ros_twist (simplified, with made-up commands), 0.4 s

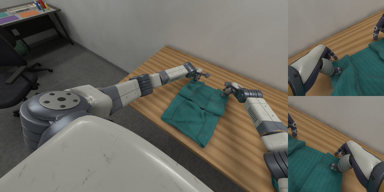R 802 -94 23, 19 26 -95, 98 1 21, 19, tips 15 23 125, 15 71 126, 6 44 74, -10 41 66, -21 39 60. L 796 91 23, 20 -26 -95, -98 -1 -20, 18, tips 15 -24 124, 15 -71 125, 7 -43 74, -10 -40 66, -21 -39 59. Base. Head 39 54. Camera 106 46 609, 46 37 -81, 63 -78 0

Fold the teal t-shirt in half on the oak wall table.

right_twist: {linear: {x: -0.037, y: -0.001, z: -0.004}, angular: {x: -0.01, y: 0.10, z: 0.00}}
right_gripper: {position: 0.022}
right_thumb: {thumb_x: 0.000, thumb_y: -0.003, thumb_z: 0.000}
right_index: {index_x: 0.000, index_y: 0.000, index_z: 0.000}
right_middle: {middle_x: 0.000, middle_y: 0.000, middle_z: 0.000}
right_ring: {ring_x: 0.000, ring_y: 0.000, ring_z: 0.000}
right_little: {little_x: 0.000, little_y: 0.000, little_z: 0.000}
left_twist: {linear: {x: -0.035, y: -0.002, z: -0.002}, angular: {x: 0.00, y: 0.10, z: 0.00}}
left_gripper: {position: 0.024}
left_thumb: {thumb_x: 0.000, thumb_y: 0.005, thumb_z: 0.000}
left_index: {index_x: 0.000, index_y: 0.000, index_z: 0.000}
left_middle: {middle_x: 0.000, middle_y: 0.000, middle_z: 0.000}
left_ring: {ring_x: 0.000, ring_y: 0.000, ring_z: 0.000}
left_little: {little_x: 0.000, little_y: 0.000, little_z: 0.000}
cmd_vel: {linear: {x: 0.000, y: 0.000}, angular: {z: 0.000}}
head: {pan: 0.00, tilt: 0.00}
